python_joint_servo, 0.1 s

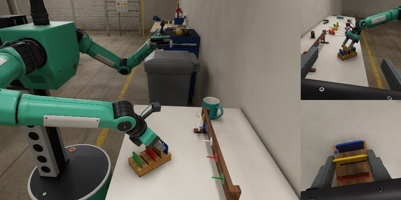R joints 100 72 -115 97 -73 39 -25, 644 -421 82, 46 39 -80, 64 -77 -1, 54. L joints 49 21 -16 93 -71 77 -48, 632 83 323, -1 -100 -7, -100 1 -6, 110. Torso joints 624. Camera 665 -963 550, -7 88 -47, 100 8 0
right.servo_j([1.753, 1.259, -2.016, 1.686, -1.269, 0.682, -0.439])
right.gripper.move(0.054)
left.servo_j([0.848, 0.367, -0.285, 1.618, -1.247, 1.344, -0.836])
left.gripper.move(0.110)
torso.move(0.624)

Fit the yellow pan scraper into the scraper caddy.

right.servo_j([1.750, 1.258, -2.016, 1.684, -1.269, 0.679, -0.440])
right.gripper.move(0.048)
